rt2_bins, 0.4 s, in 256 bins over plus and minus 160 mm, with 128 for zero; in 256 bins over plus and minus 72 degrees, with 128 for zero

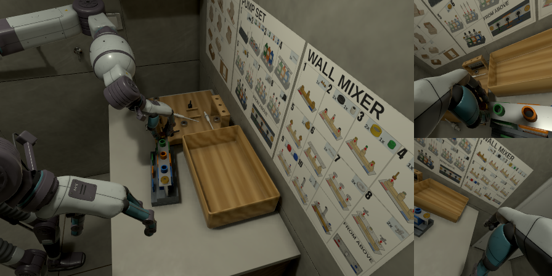R 614 -357 1209, 1 0 -100, 100 0 1, 119, tips 21 -14 152, 30 130 154, 6 130 154. L 692 121 1026, -2 0 -100, -80 -59 2, 22, tips 22 -36 153, 34 -77 154, 9 -80 155. Camera 764 -637 1711, 10 72 -69, 99 -11 2

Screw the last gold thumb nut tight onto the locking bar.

0 128 128 128 128 128 128 0 128 128 128 128 128 128 128 128 128 128 128 129 127 127 51 249 129 120 126 127 133 127 128 131 127
